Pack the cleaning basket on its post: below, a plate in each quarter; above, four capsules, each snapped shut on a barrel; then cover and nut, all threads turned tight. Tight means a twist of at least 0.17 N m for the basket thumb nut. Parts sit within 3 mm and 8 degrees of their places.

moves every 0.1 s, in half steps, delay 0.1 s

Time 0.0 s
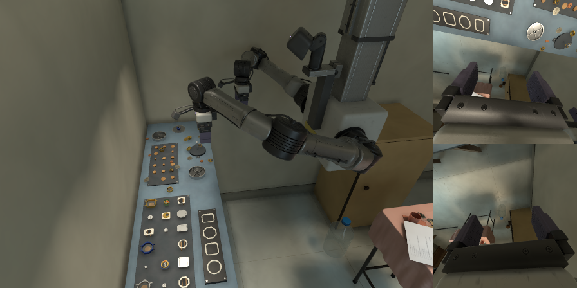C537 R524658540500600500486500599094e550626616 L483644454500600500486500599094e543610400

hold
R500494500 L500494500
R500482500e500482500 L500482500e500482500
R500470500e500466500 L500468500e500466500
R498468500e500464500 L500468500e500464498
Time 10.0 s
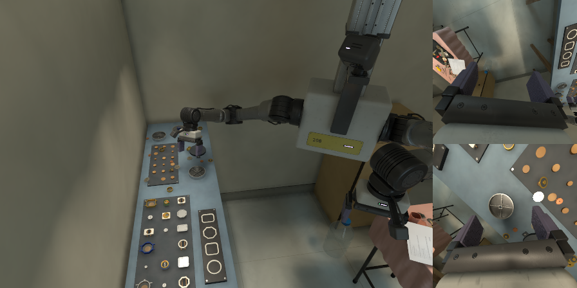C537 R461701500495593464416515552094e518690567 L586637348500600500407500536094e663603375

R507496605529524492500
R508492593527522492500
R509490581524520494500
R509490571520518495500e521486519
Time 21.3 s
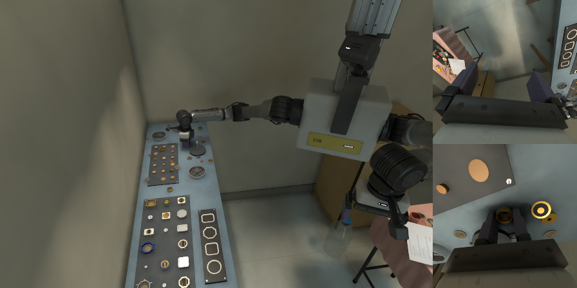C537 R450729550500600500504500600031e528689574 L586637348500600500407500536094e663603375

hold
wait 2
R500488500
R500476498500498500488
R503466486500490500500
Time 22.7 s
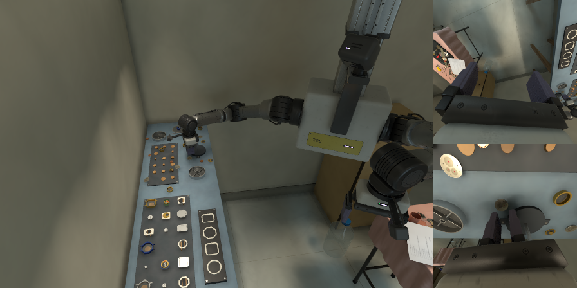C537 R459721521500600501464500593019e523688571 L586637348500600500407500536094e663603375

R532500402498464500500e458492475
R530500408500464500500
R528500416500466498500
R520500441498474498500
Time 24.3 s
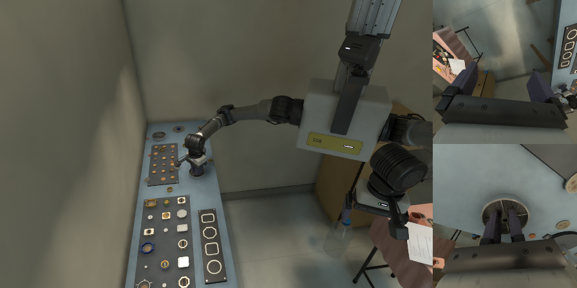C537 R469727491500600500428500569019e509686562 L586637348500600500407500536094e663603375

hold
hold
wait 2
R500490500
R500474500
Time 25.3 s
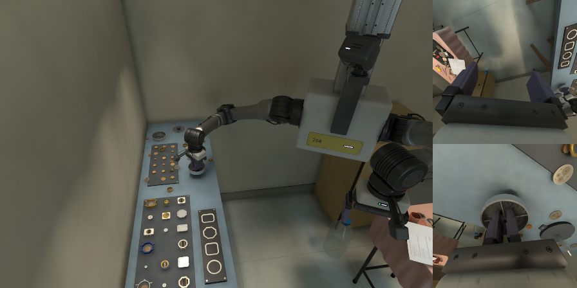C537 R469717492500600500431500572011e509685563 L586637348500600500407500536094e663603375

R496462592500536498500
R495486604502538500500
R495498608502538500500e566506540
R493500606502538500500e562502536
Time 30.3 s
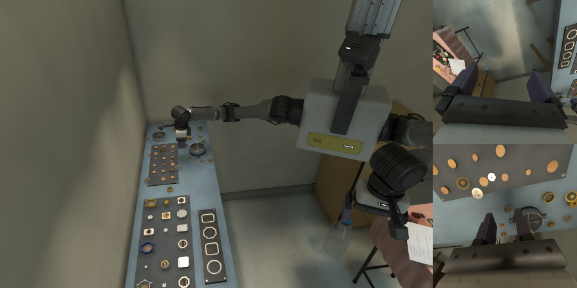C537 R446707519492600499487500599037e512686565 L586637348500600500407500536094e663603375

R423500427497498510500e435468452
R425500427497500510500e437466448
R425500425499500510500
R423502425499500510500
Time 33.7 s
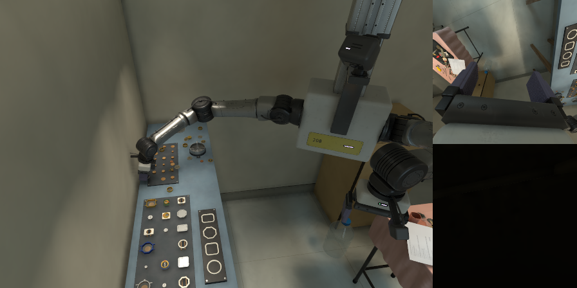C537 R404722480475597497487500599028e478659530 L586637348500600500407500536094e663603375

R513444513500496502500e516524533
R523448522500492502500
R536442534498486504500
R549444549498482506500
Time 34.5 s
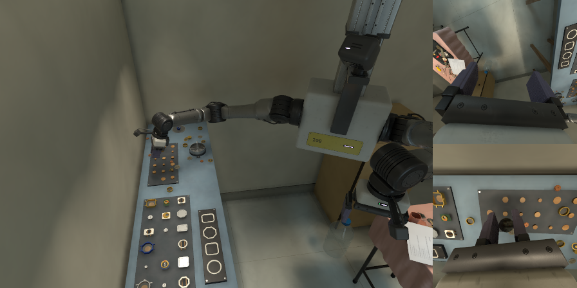C537 R421701496468594489467500594028e494676551 L586637348500600500407500536094e663603375

R566504564498476506500
R568502563498476506500e579534555
R566502560495476508500e581528553
R566502560493476508500
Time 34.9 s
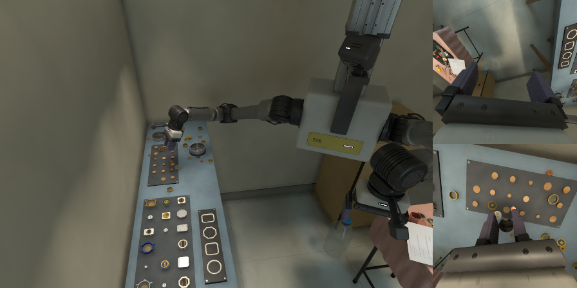C537 R436701510466592481451500587028e510686563 L586637348500600500407500536094e663603375

R566502562494476506500
R566500562496476506500
R566500560496476506500e583542513
R566502560494476506500e584544505
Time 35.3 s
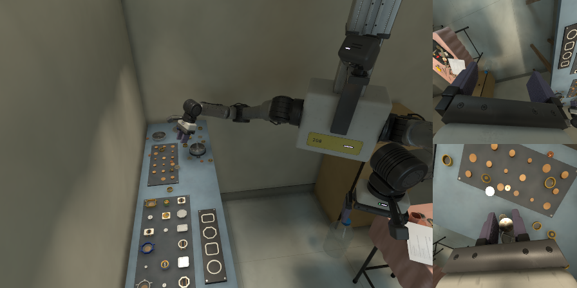C537 R450701524465589471436499577028e529691573 L586637348500600500407500536094e663603375

R566508558494478506500e585528512
R562516560494478506500
R553536552496482504500
R540556537496486502500
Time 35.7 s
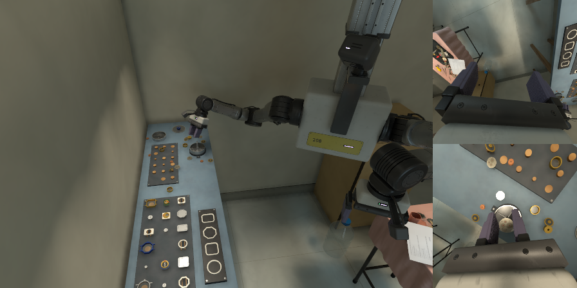C537 R464703537467586461424500565028e548698575 L586637348500600500407500536094e663603375

R521564517
R508560507
R500542502
R500524500500500500500
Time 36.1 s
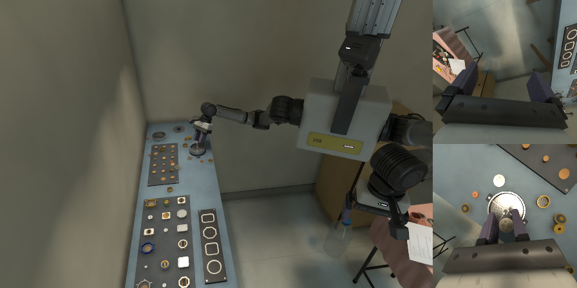C537 R469716540468585458421500561028e559703573 L586637348500600500407500536094e663603375

R500510500
hold
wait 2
R500508500
R500516500
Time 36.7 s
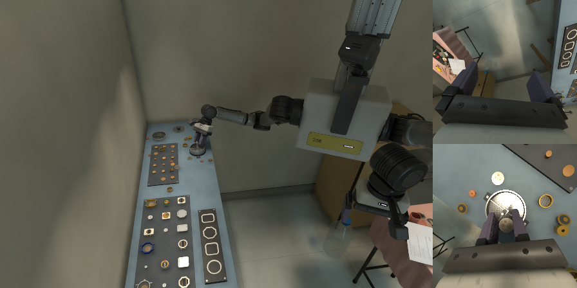C537 R469718540468585458421500561028e560704572 L586637348500600500407500536094e663603375

R500518500
R500514500500500500510
R500508500500500500503
R500504500
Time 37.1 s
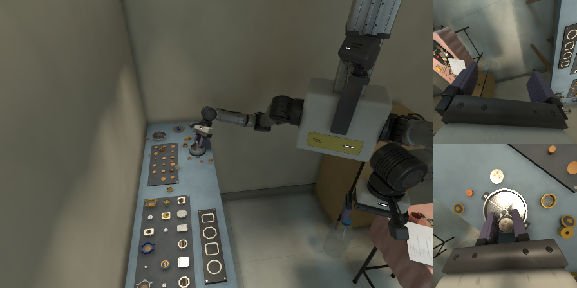C537 R469722540468585458421500561028e561705572 L586637348500600500407500536094e663603375

hold
hold
hold
hold
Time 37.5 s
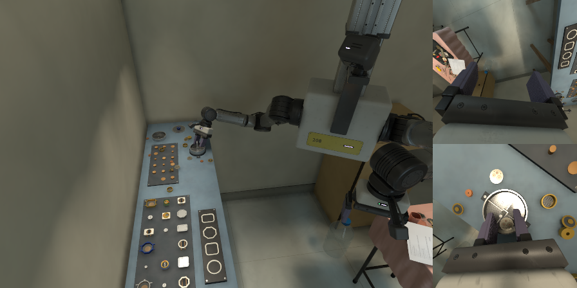C537 R469722540468585458421500561031e561705571 L586637348500600500407500536094e663603375

hold
R498490498
R494480496502502498506
R487476489510514493500
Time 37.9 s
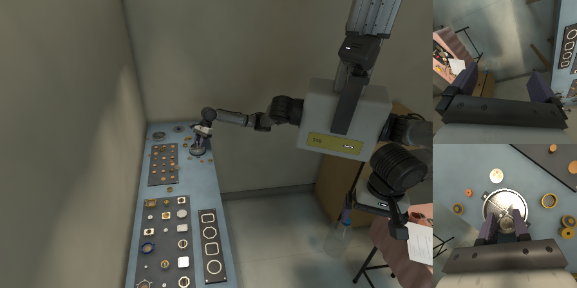C537 R468721540468585459421500561031e560704572 L586637348500600500407500536094e663603375

R477478478519528483500e448486505
R465488458524538475500e412484496
R452496441526544470500e385480485
R448500435526548466500e370478470
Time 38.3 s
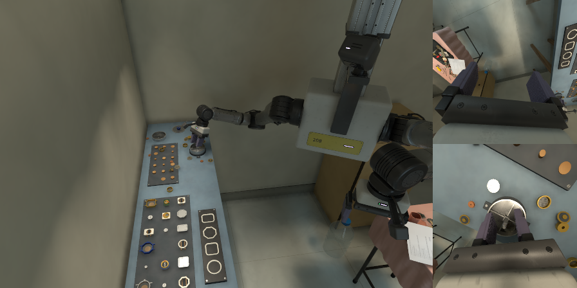C537 R464717535473593475433501575037e549702573 L587637348500600500407500536094e663603375

R452504437522546463500e372464468
R467518452518540467500e401458478
R482528473512532475500e437462488
R495532490507520484500e470474498
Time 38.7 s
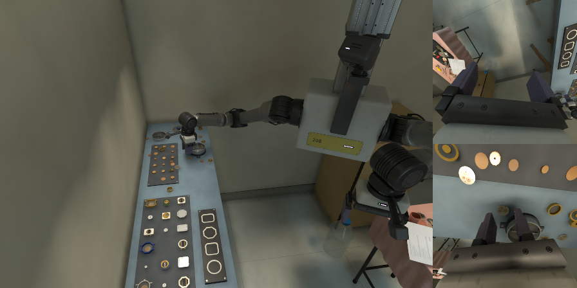C537 R454719522493600497462500592037e523695567 L586637348500600500407500536094e663603375

R500526496e492484505
R502514500e502494506
Re502498502
R500500500
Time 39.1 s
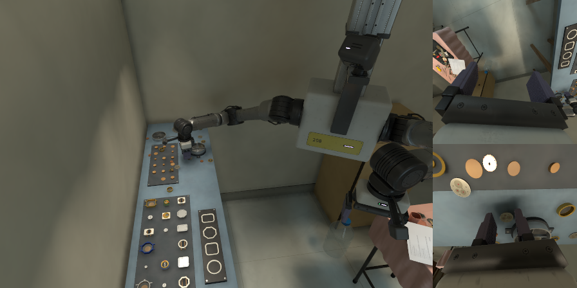C537 R453724521500600501470499595037e519691567 L586637348500600500407500536094e663603375

hold
R500502500
R500512500
R500524502
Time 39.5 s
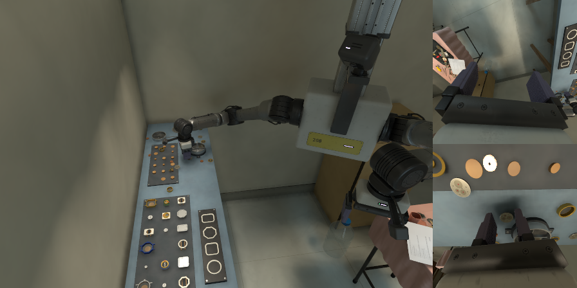C537 R453724521500600500470500595037e519691567 L586637348500600500407500536094e663603375

R502526502
R502520500500500500488
R500512500
hold
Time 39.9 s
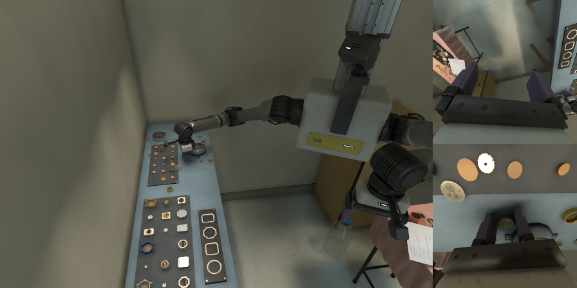C537 R453730521500600501470500595037e520692566 L586637348500600500407500536094e663603375

hold
R500500500
hold
hold
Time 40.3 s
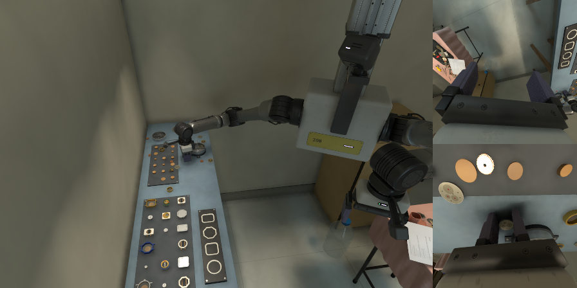C537 R453730521500600501470500595028e520692566 L586637348500600500407500536094e663603375

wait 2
R500492500
R500478500
R500452500
R502430502500506500500
R507420508500524500500e493482510
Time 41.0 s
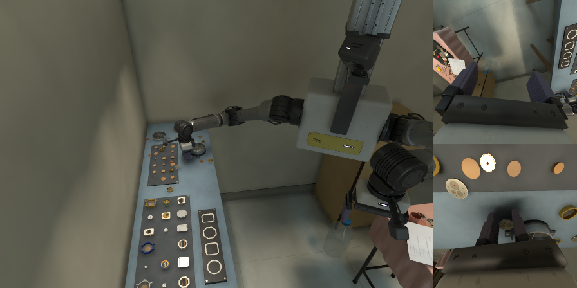C537 R453725521500600500470500595028e519691567 L586637348500600500407500536094e663603375

R519420519500542500500e501470522
R530428530500554500500e514476525
R538442539500558500500e528482528
R541468541500560498500e538486531
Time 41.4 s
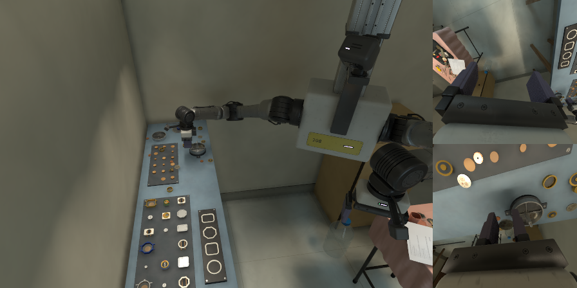C537 R457707525500600500497500600028e520686571 L586637348500600500407500536094e663603375

R541494541500560498500e546504525
R538522539500560500500
R534546532500558500500
R523564520500542500500
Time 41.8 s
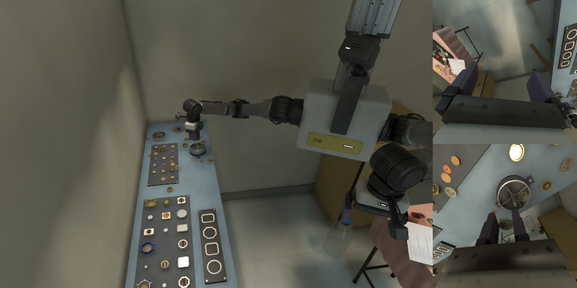C537 R467706534500600500547500588028e533689576 L586637348500600500407500536094e663603375

R509572509500524500500
R502556502500510500500
R500532500
R500512500
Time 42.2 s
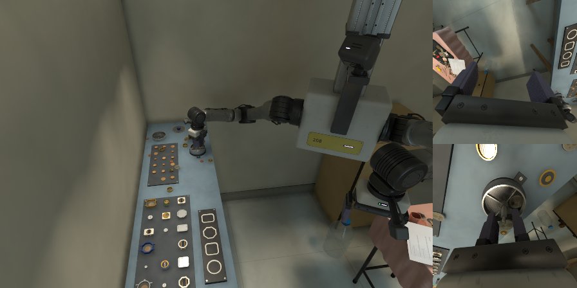C537 R469719536500600500561500579028e538694575 L586637348500600500407500536094e663603375

hold
hold
R498510502
R498520504
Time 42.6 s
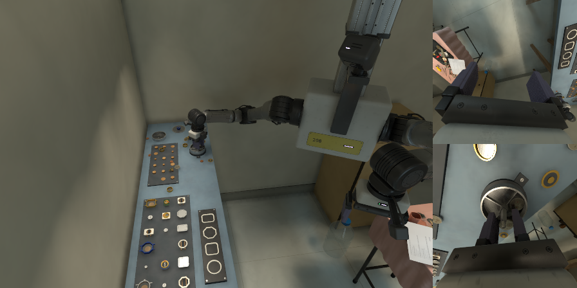C537 R469720536500600500561500579028e538695574 L586637348500600500407500536094e663603375

R498520504
R500516502500500500503
R500510500
hold
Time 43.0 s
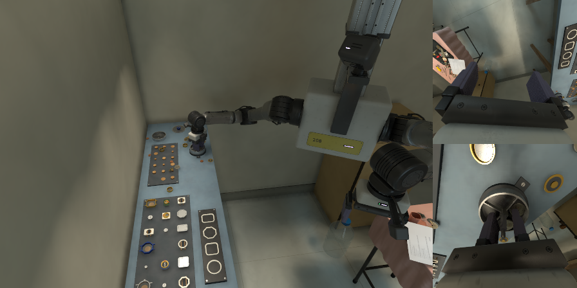C537 R469724537500600500561500580028e539696574 L586637348500600500407500536094e663603375

R500502500
hold
R500500500
hold
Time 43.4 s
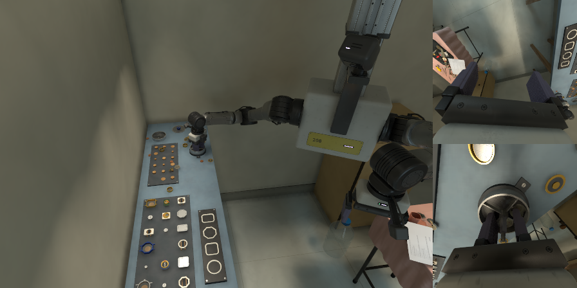C537 R469725537500600500561500579031e539696574 L586637348500600500407500536094e663603375

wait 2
R496490502
R494476504500500500506
R494452504
R494434500500498500500
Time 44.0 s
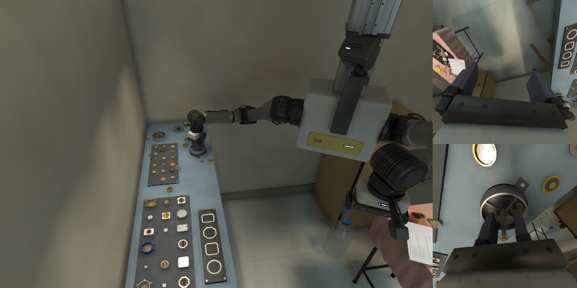C537 R468721537500600500561500579031e538695574 L586637348500600500407500536094e663603375

R491432489500486500500
R485442477500472500500
R471464452500456500500
R456486429500446500500
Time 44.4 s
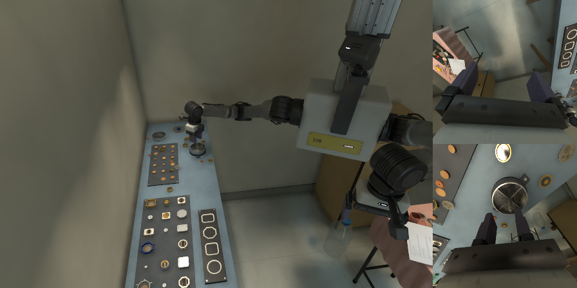C537 R465708534500600500548500588037e532690575 L586637348500600500407500536094e663603375

R447498416500442500500e422466473
R446500412500440500500
R445500414500440500500
R451504419500442500500
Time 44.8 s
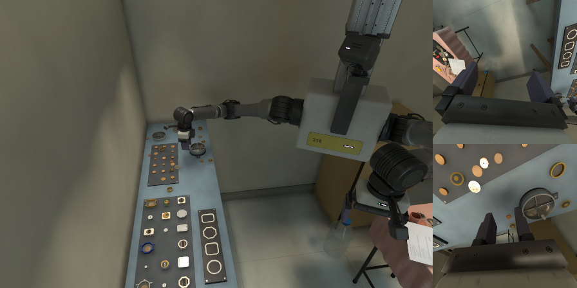C537 R454707516500600500505500600037e515683569 L586637348500600500407500536094e663603375

R462518437500450500500
R476536462498460500500
R491558483498478500500
R498568496500492500500
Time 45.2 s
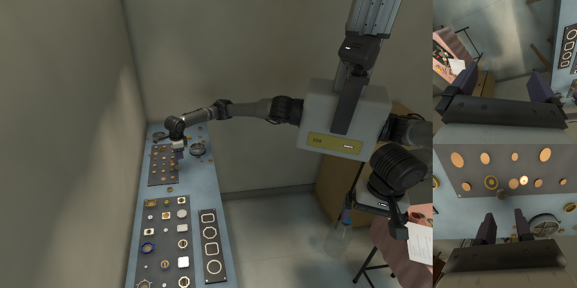C537 R446712504501600500471500596037e503678562 L586637348500600500407500536094e663603375

R502554500e506508502
R500532500e504500504
R500514502
hold
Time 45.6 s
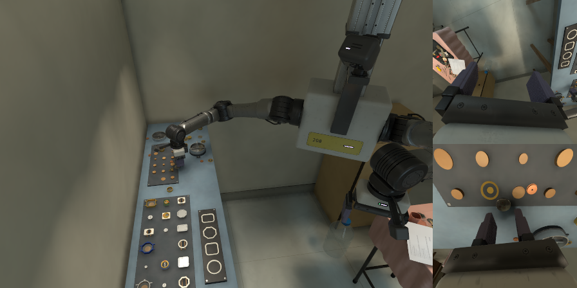C537 R446723504501600500469500595037e504679561 L586637348500600500407500536094e663603375

R500500500
hold
R500502500
R500512500
R502522498
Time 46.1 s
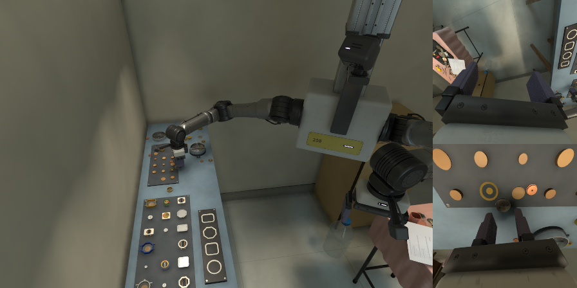C537 R446723504501600500470500595037e504679561 L586637348500600500407500536094e663603375

R502524498
R502522500500500500488
R500514502
hold
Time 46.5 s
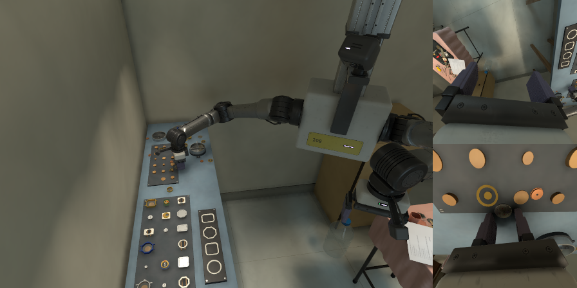C537 R446728504501600500470500595036e504681561 L586637348500600500407500536094e663603375

hold
hold
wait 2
R500490500
R502478500
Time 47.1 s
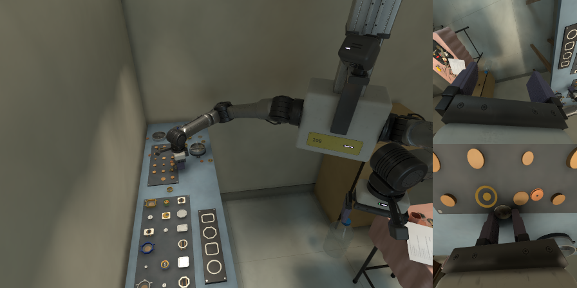C537 R446728504501600500470500595027e504681561 L586637348500600500407500536094e663603375

R507466510500492500500
R514460527500482500500
R529472552500474500500
R541488573500468500500e563514546
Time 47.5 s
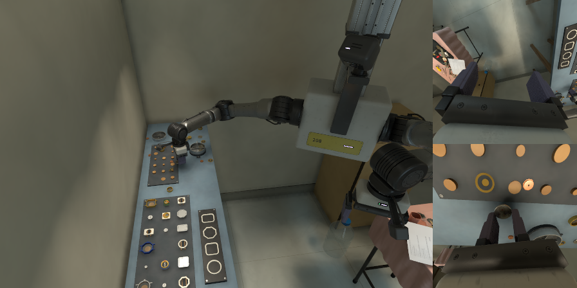C537 R450720510500600500459500591027e509679566 L586637348500600500407500536094e663603375

R549500585500466500500e579526547
R550502587500466500500e581518545
R547500583500468500500e580522537
R541500575500468500500e570516531
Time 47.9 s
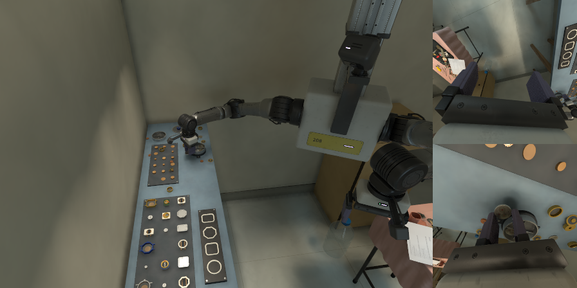C537 R459720526500600500439500579027e522683574 L586637348500600500407500536094e663603375

R531502550500474500500
R516500527502482500500
R503498510
R500500502500498498500
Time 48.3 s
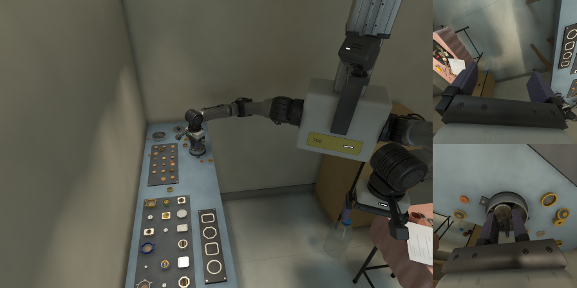C537 R465720536500600500426500568027e533684579 L586637348500600500407500536094e663603375

hold
R500500500500500500500
R500502500
R502510502500494500500e506510496
R504518502500488500500e510520493
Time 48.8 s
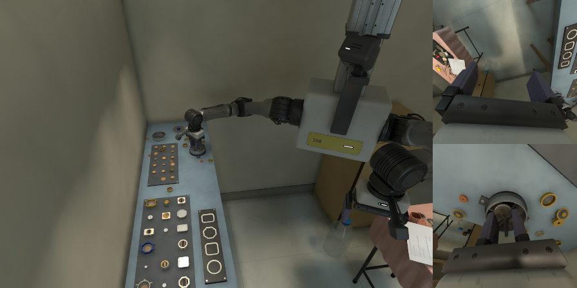C537 R465721536500600500426500567027e534685579 L586637348500600500407500536094e663603375

R504520502500490500500e510522493
R502516502500494500503e507520492
R500510500
R500506500
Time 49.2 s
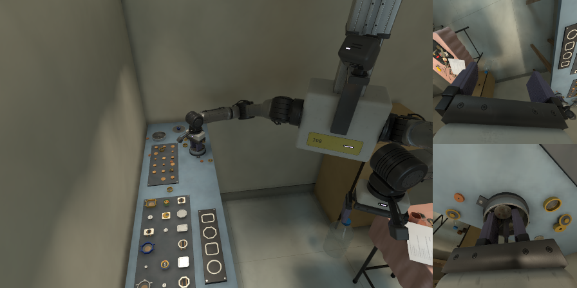C537 R466724536500600500422500562027e535688578 L586637348500600500407500536094e663603375

hold
hold
hold
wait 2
R500490502
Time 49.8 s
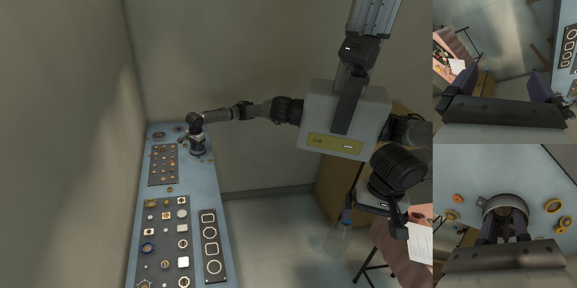C537 R466725536500600500422500562030e536689577 L586637348500600500407500536094e663603375

R502478504500500500506
R502454504500502500500
R502434506500506500500
R502424524500516500500
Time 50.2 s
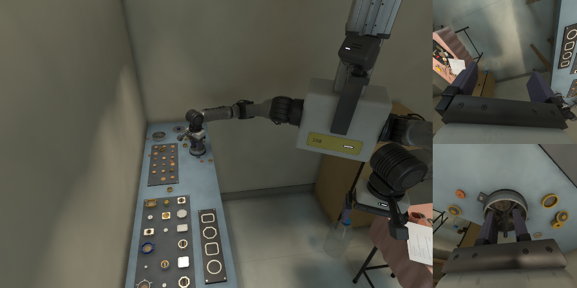C537 R466718537500600500422500563032e535686579 L586637348500600500407500536094e663603375

R507424547500526500500
R512442569500532500500
R515464585500534500500
R516486591500536500500
